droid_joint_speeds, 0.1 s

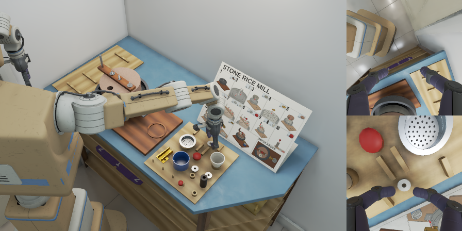R joints 64 56 -123 31 -42 33 69, 303 -662 27, -1 0 -100, 96 27 0, 29, tips 0 -23 130, 0 23 130. L joints 117 -1 -126 87 -55 28 24, 411 92 255, 0 1 -100, 90 43 0, 61, tips 0 39 146, 0 -39 146. Torso joints 592. Base. Camera -566 -527 1229, 64 2 -77, 3 -100 0

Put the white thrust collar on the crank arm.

[-0.26, -0.22, -0.09, -0.43, 0.22, 0.29, 0.15, 0.77, 0.000, 0.000, 0.000, 0.000, 0.000, 0.000, 0.01, 0.00, 0.00, 0.00, 0.00, 0.00, 0.00, 0.51, 0.000, 0.000, 0.000, 0.000, 0.000, 0.000, -0.002, 0.000, 0.000, 0.00]
